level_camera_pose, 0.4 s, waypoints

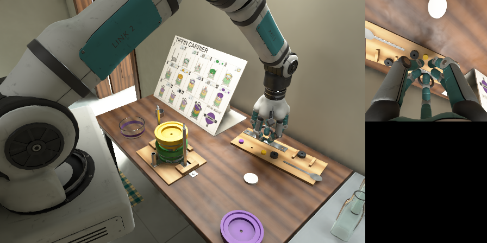R 260 536 675, 0 100 0, -30 0 95, 23, tips 0 -21 147, 19 -6 146, 11 16 147, -11 16 147, -18 -6 146. Base. Camera 1384, -2 57 82, 100 3 0
R565634419500600500470500595023t500500500i500500500m500500500r500500500l500500500 B500500500

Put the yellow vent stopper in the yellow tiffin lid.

R565635419500600500471500596024t500501500i501499501m500501500r500501500l499500500
